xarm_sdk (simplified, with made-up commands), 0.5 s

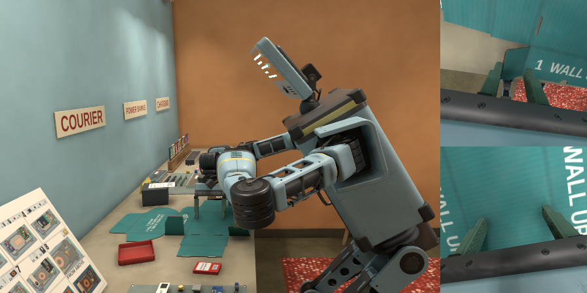R 494 -20 17, 0 35 -94, 100 -1 0, 90. L 376 159 65, 0 -5 -100, 1 -100 5, 37. Base. Camera 292 1267 494, 12 -98 -16, -99 -11 -4
right.set_servo_cartesian([493.6, -19.6, 17.3, 180.0, -20.3, 89.6])
right.set_gripper_position(696)
left.set_servo_cartesian([376.0, 158.9, 65.4, 177.3, -0.2, 0.3])
left.set_gripper_position(283)
base.move(0.0, 0.0, 0.0)

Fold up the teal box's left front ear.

right.set_servo_cartesian([493.6, -19.3, 3.5, 180.1, -20.0, 89.6])
left.set_servo_cartesian([375.3, 111.0, 63.7, 174.8, 0.1, 0.3])
left.set_gripper_position(270)
base.move(-0.1, 0.0, 0.0)
